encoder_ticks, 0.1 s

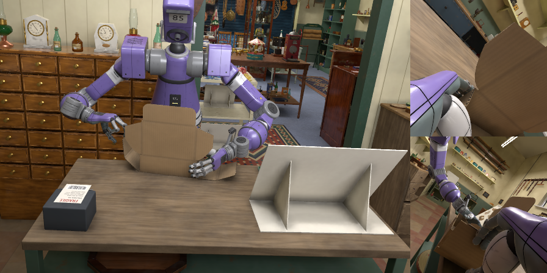R joints 9 48 15 115 116 -74 -70, 346 -214 103, 12 53 -84, 19 82 54, 40, tips 15 19 125, 24 74 125, 6 75 125, -10 40 66. L joints 34 52 -41 104 141 -20 -4, 444 81 63, -7 -99 -10, -98 5 18, 96, tips 20 26 115, 20 -108 123, 4 -113 125, -14 -118 117. Torso joints 446. Base. Camera 1776 22 630, -94 7 -33, 5 100 7
2147,2593,2221,3358,3366,1204,1250,40,15,19,125,24,74,125,6,75,125,-10,40,66,2438,2644,1579,3227,3656,1817,1999,96,20,26,115,20,-108,123,4,-113,125,-14,-118,117,446,0,0,2048

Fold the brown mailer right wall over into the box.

2187,2582,2155,3401,3319,1251,1301,40,15,20,124,24,74,126,6,75,125,-10,41,66,2425,2633,1594,3219,3660,1807,1981,96,15,26,115,20,-107,124,4,-113,125,-14,-118,118,446,0,0,2048
